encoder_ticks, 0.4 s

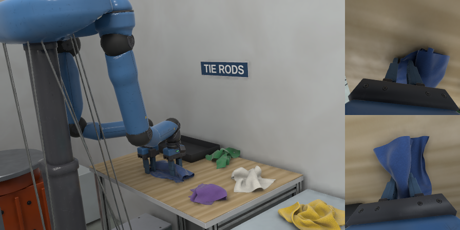R joints -30 7 80 0 -87 -60, 421 -17 878, 0 0 -100, -100 1 0, 31. L joints -20 -8 96 0 -88 -70, 364 113 873, 0 0 -100, 100 -1 0, 26. Torso joints 845. Base. Camera -632 -1452 1544, 58 78 -22, 79 -61 -9
1707,2126,2962,2051,1055,1369,31,1819,1956,3140,2044,1049,1248,26,845,0,0,2048

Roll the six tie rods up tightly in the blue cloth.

1707,2127,2959,2051,1057,1368,26,1826,1962,3131,2049,1053,1241,16,845,0,0,2048
